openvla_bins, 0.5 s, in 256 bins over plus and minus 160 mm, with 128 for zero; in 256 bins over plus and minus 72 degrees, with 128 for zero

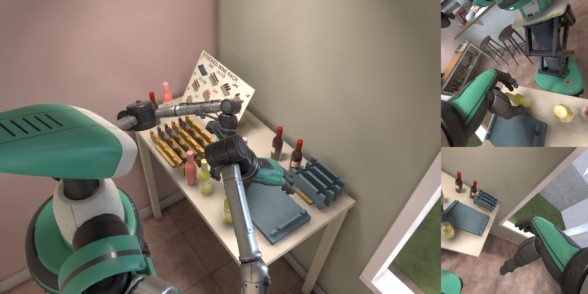R 97 106 828, 0 71 71, 91 -30 30, 96, tips 15 -12 123, 21 106 124, 4 106 125, -13 107 122, -28 104 102. L -7 78 1175, -1 71 70, 23 -68 69, 42, tips 16 -18 125, 23 -76 125, 6 -76 125, -10 -40 66, -21 -39 60. Base. Camera 1093, 1 -71 -70

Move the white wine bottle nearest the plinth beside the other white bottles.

128 128 128 128 128 128 255 128 128 128 128 128 128 128 128 128 128 128 128 128 128 128 156 150 106 128 125 125 112 128 128 128 128 128 128 128 128 128 128 128 128 128 128 128 128 128 128
